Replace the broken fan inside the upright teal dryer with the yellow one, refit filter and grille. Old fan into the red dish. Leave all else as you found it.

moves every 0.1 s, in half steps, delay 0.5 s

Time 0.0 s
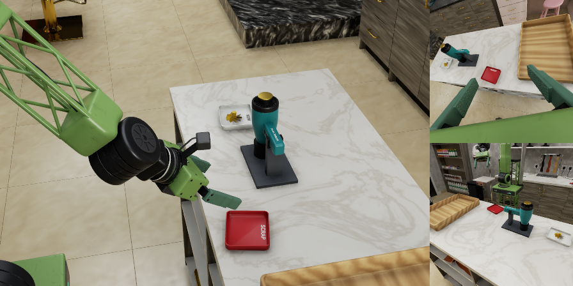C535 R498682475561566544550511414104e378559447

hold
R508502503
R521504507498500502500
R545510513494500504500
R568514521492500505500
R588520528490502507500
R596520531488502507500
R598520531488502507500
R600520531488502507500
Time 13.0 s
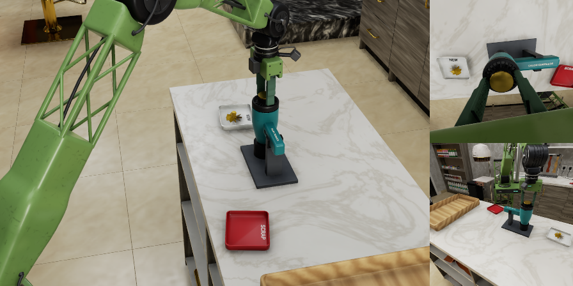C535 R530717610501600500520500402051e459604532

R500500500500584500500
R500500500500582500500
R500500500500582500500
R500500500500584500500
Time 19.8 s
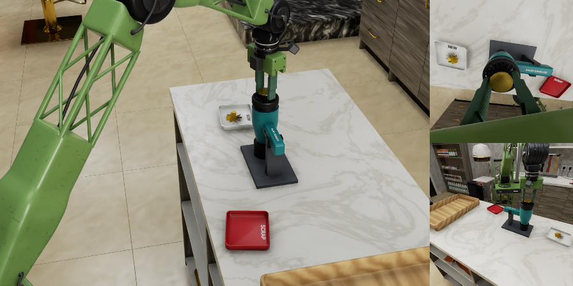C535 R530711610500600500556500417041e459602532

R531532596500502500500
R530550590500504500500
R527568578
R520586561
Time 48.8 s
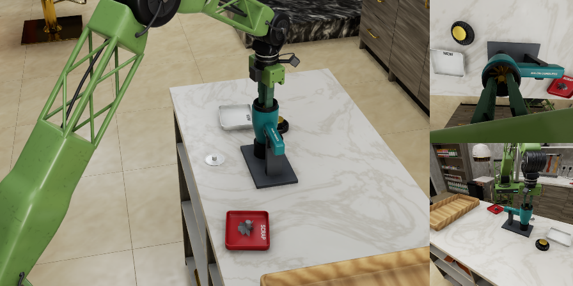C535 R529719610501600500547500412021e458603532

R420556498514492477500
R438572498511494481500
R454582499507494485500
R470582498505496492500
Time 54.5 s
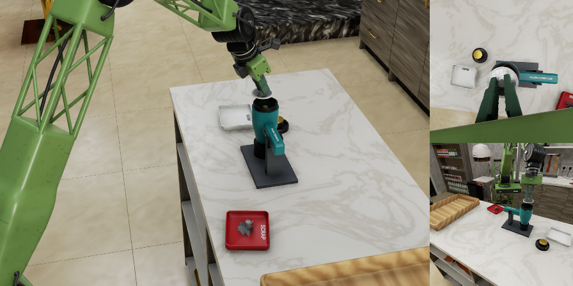C535 R532714611536591519548500412012e447592525

hold
hold
hold
R498502498
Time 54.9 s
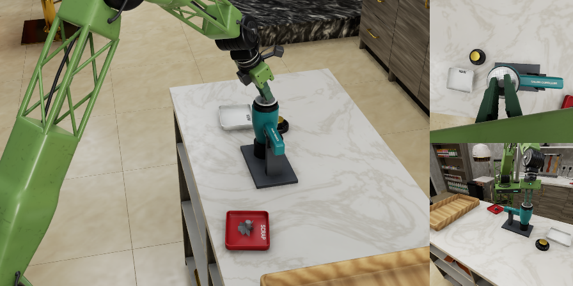C535 R533717611537591519547500412012e448594526

R498506498
R500508500
R500510500
R500510500
R500508500
hold
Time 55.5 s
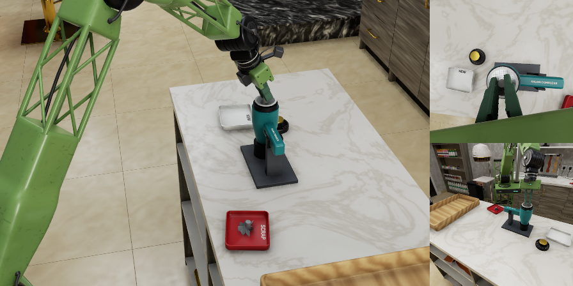C535 R532718611537591519547500412012e448594526

hold
R500500500500500500510
hold
hold
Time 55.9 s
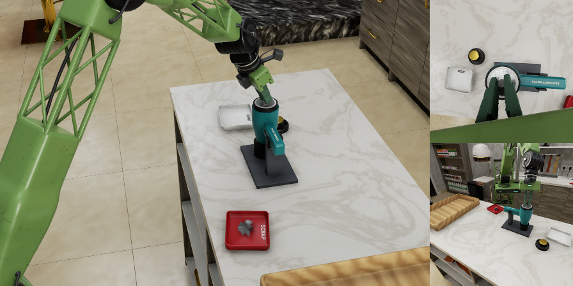C535 R532720611537591519547500412012e449594527

hold
R500498500
R500488500
R500476500
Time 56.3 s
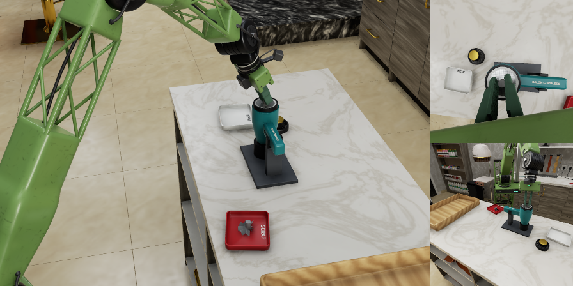C535 R532720611537591519547500412023e449594527

R503462508498500502500
R505454518496500506534
R513466541493498513500
R518490563489496517500
R524518583488496523500
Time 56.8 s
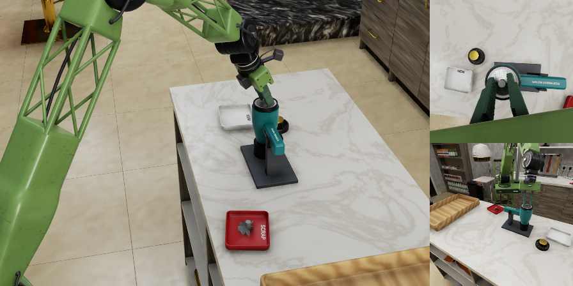C535 R532718611537591519547500412022e448594526

R522532589486496525500
R524542585488496523500
R522554581488496523500
R519564567489496521500
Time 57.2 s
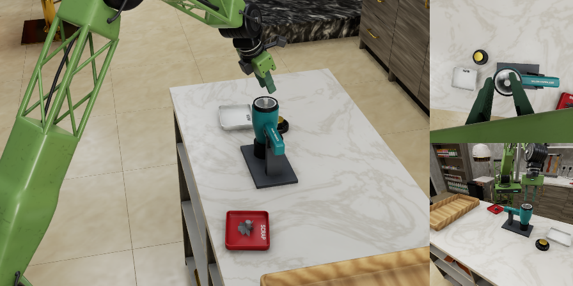C535 R534710617531594516548499412044e451598530

R516582557491498517500
R513592541495498510500
R508600530497498508500
R505598518
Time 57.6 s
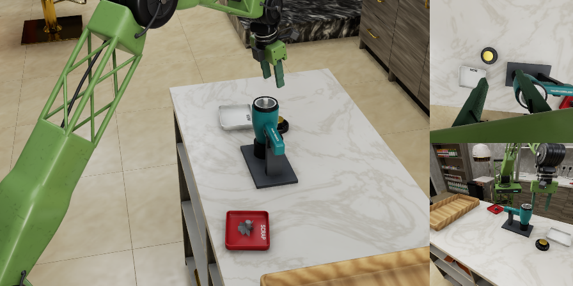C535 R539717635514599507551499414056e464618548

R505592512498500502500
R502570506
R502548502
R500522498
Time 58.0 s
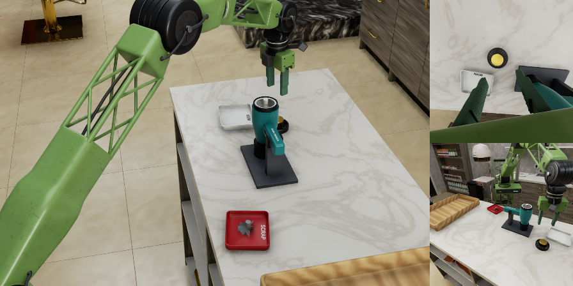C535 R542735646502600501552500415056e472638560

hold
R500502500
hold
hold
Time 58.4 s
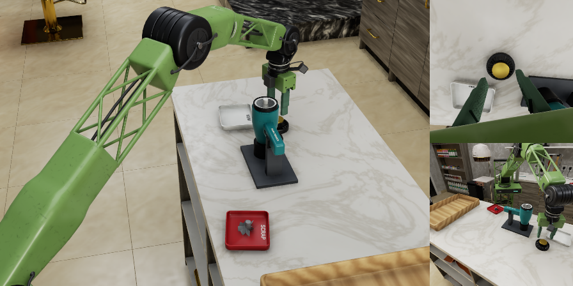C535 R543752648500600499553499415056e475647564

R500510502
R498526502
R500536502
R500532500
R500522500
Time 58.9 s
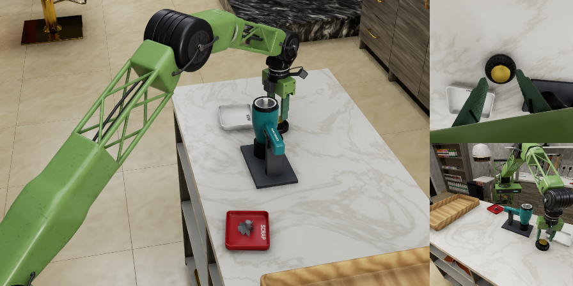C535 R543754648501600500553499415056e476647564

R500514500
hold
R500502500
R500500500500500502460
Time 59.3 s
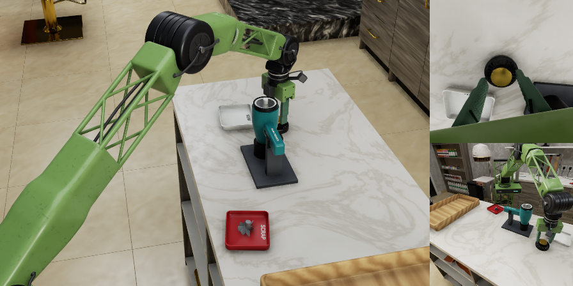C535 R543759648501600500553499415056e476650566

R500500500500500502460
R500500500500500500460
R498500500500500500460
R500502500500500500490
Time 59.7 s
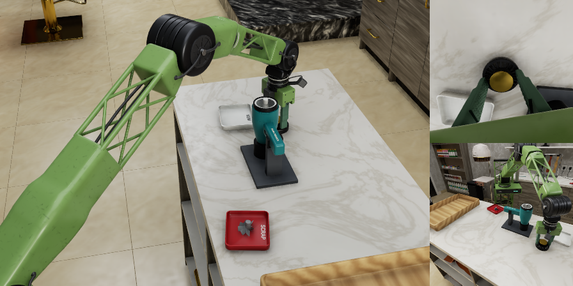C535 R543762648501600500553499415056e477651566

R502502500500500500490
R500500500500500500490
R500496500
R500486500
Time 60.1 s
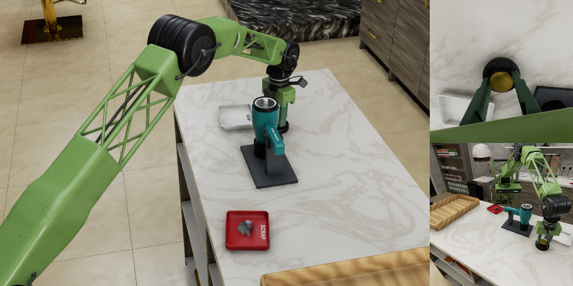C535 R543762648500600500553500415041e477651566

R500464500
R498442498
R498416496
R500400494
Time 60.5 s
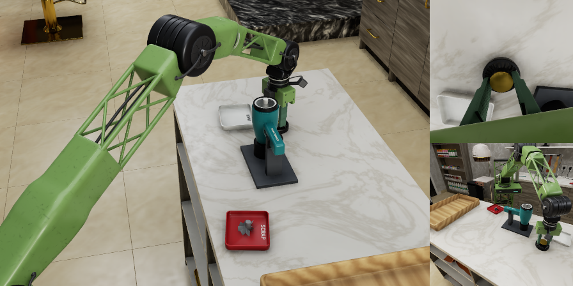C535 R543762648500600500553500415041e477651566

R497394490
R495394486
R492396478
R490400471500498500500
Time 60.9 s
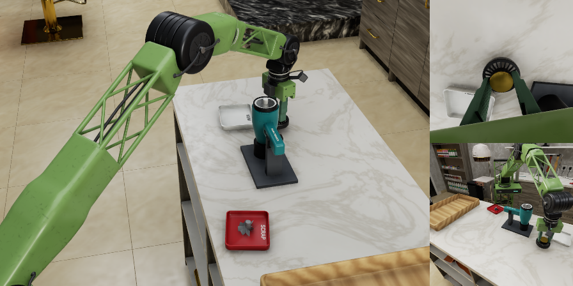C535 R542753648500600500553500415041e475646564

R485406459
R480416445
R477432425500498500500
R472450414
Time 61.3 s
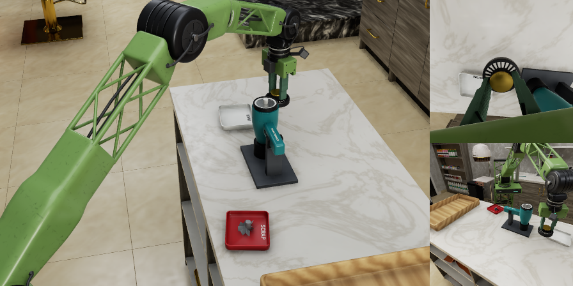C535 R542730646500600500553500415041e471635558

R467466406498498500500
R470480408498496500500
R474502420
R480520439
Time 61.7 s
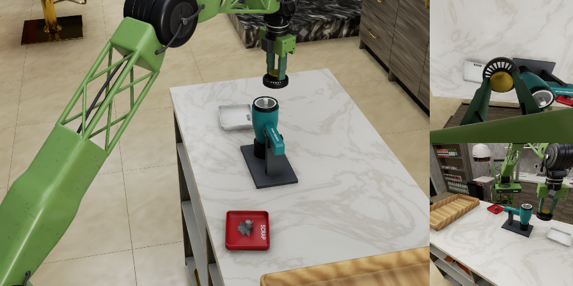C535 R538712636500600500553500415041e465619547

R488534467
R495532486
R500524496
R500512498
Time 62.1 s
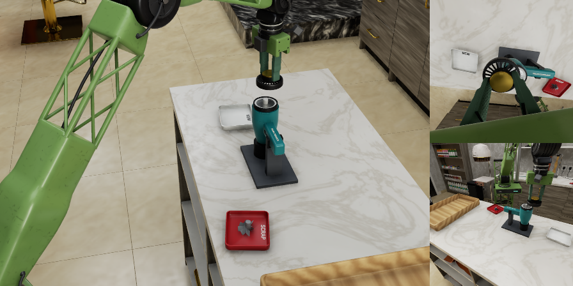C535 R531706614501600500555500417041e459603533

hold
hold
hold
R502504502
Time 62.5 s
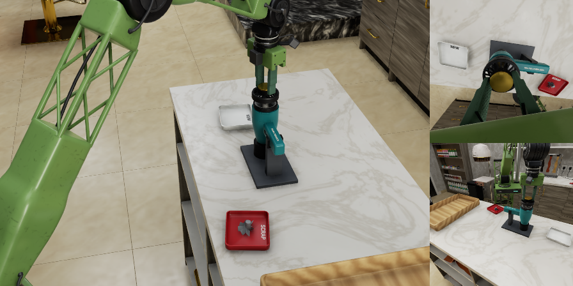C535 R530712610500600500556500417041e458602531

R502508502
R502512502
R500510500
R500512500
R500512500
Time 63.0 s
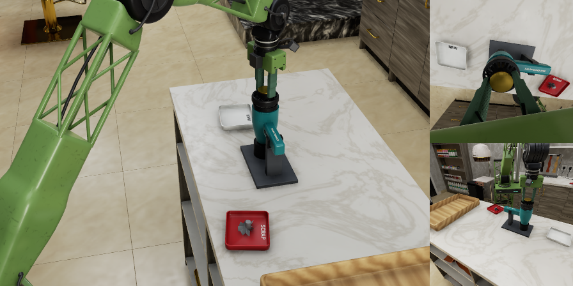C535 R530713610500600500556500417041e459603532

R500510500
R500506500
hold
hold
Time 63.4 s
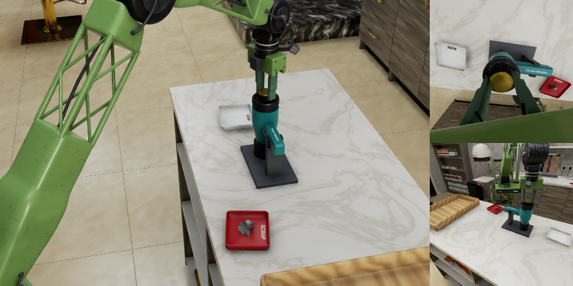C535 R530715610500600500556500417041e459603532

R500502500500534500500
R500502500500568500500
R500502500500582500500
R500502500500582500500
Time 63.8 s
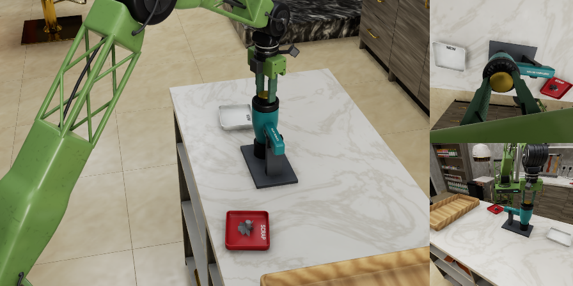C535 R530716610500600500556500417041e460604533

R500502500500582500500
R500502500500582500500
R500502500500584500500
R500502500502584500500
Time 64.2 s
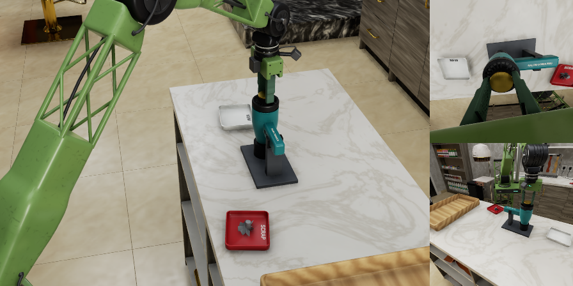C535 R530717610500600500519500402041e460604533

R500502500502582500500
R500502502500582500500
R500502502500584500500
R500502502502584500500
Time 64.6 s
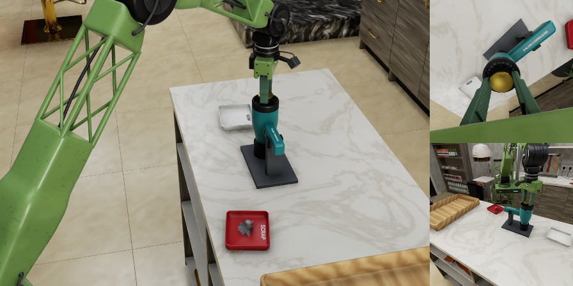C535 R530717610500600500459500409041e460604533

R500502500502582500500
R500502500502582500500
R500502502500584500500
R500502502500584500500
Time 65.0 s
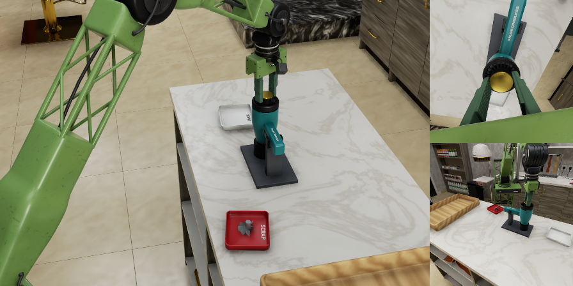C535 R530717610500600499414500449041e460604533

R502502502500582500500
R502502500502582498500
R500502500502584498500
R500502500500584498500
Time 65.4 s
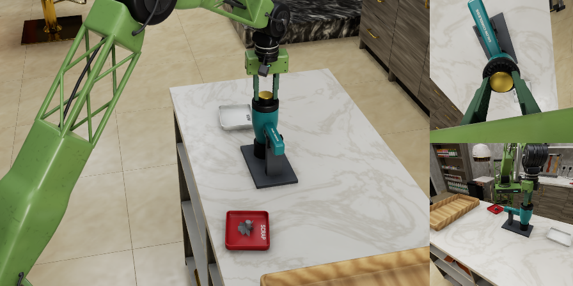C535 R530717610500600500400500507041e460604533

R502502502500582500500
R502502502500582500500
R500502500500584498500
R500502500500584498500
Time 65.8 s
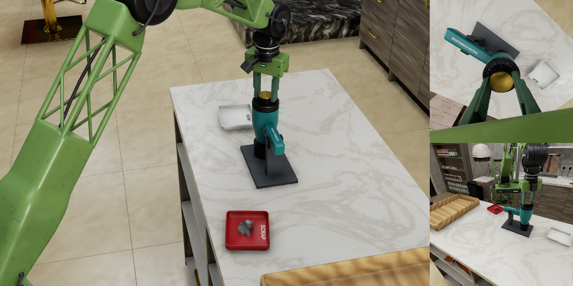C535 R530717610500600500428500569041e460604532

R502502500500582500500
R502502500500582500500
R500502500500584498500
R500502500500584498500
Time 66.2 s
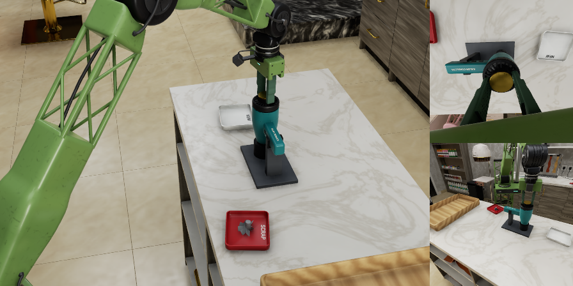C535 R530717610500600500474500596041e460604533

R502502500500582500500
R502502500500582500500
R502502500500584500500
R500502500500584500500
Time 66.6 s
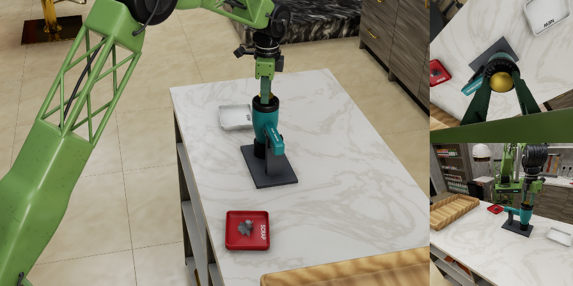C535 R530717610500600500541500591041e460604533

R500502500500582500500
R500502498500582500500
R500502498500584500500
R500502500500584500500
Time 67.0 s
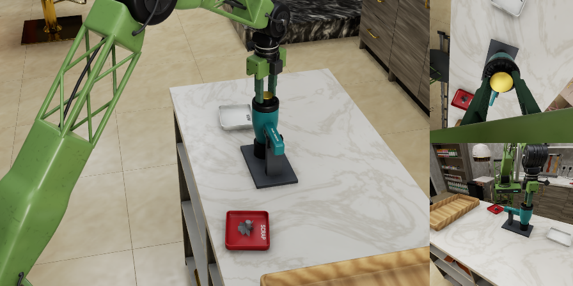C535 R530717610500600500586500551041e460604533

R500502500500582500500
R500502500500572500510
R500502500500542500509
R500500500500514500500
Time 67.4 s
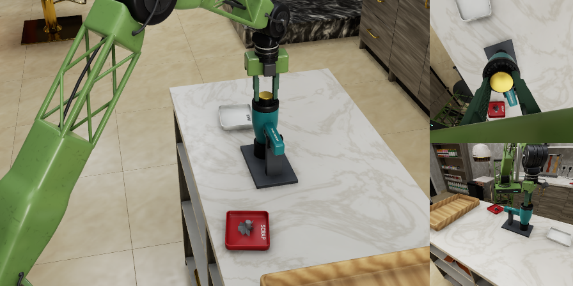C535 R530717610500600500600500500041e460604533

hold
hold
hold
R500500500500466500500
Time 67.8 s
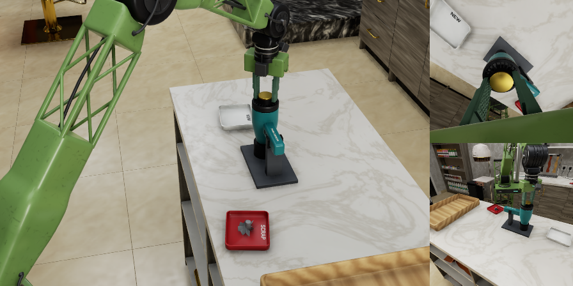C535 R530717610500600500588500452050e460604533

R500500500500432500500
R500500500500418500500
R500500500500416500500
R500500500500416500500
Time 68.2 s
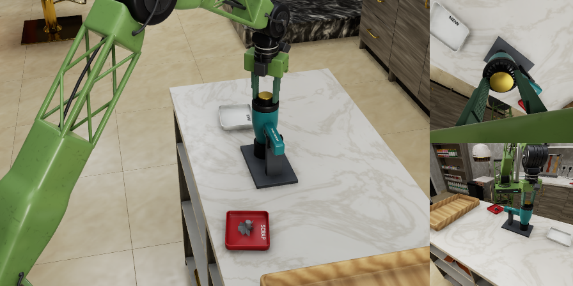C535 R530717610500600500588500452050e460604533

R500500500500416500500
R500500500500418500500
R500500500500418500500
R502500500500418500500
